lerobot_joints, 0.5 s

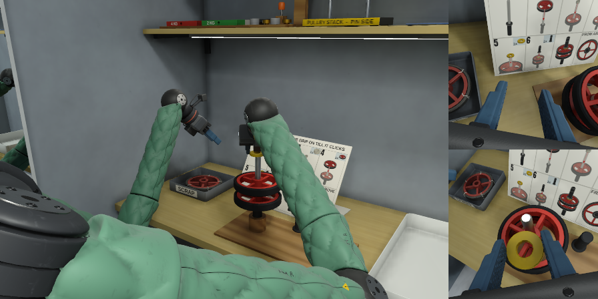R joints 59 18 -50 101 -134 77 19, 877 96 315, 53 48 -70, 67 -74 0, 44. L joints 42 1 15 99 15 -102 153, 936 341 288, 65 -24 -72, -34 -94 0, 40. Torso joints 779. Base. Camera 12 -597 680, 68 66 -31, 69 -72 -2
{"right_j1.pos": 59.3, "right_j2.pos": 18.2, "right_j3.pos": -50.0, "right_j4.pos": 100.5, "right_j5.pos": -133.8, "right_j6.pos": 77.3, "right_j7.pos": 18.9, "right_grip.pos": 40, "left_j1.pos": 41.7, "left_j2.pos": 0.8, "left_j3.pos": 15.1, "left_j4.pos": 99.1, "left_j5.pos": 14.6, "left_j6.pos": -101.6, "left_j7.pos": 152.8, "left_grip.pos": 37, "t1.pos": 779.1, "forward.pos": 0.0, "left.pos": 0.0, "turn_left.pos": 0.0}

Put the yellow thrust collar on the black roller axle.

{"right_j1.pos": 60.0, "right_j2.pos": 16.7, "right_j3.pos": -50.5, "right_j4.pos": 99.1, "right_j5.pos": -134.6, "right_j6.pos": 77.0, "right_j7.pos": 19.2, "right_grip.pos": 31, "left_j1.pos": 41.7, "left_j2.pos": 0.8, "left_j3.pos": 15.1, "left_j4.pos": 99.2, "left_j5.pos": 14.6, "left_j6.pos": -101.6, "left_j7.pos": 152.8, "left_grip.pos": 37, "t1.pos": 779.2, "forward.pos": 0.2, "left.pos": 0.0, "turn_left.pos": 0.0}
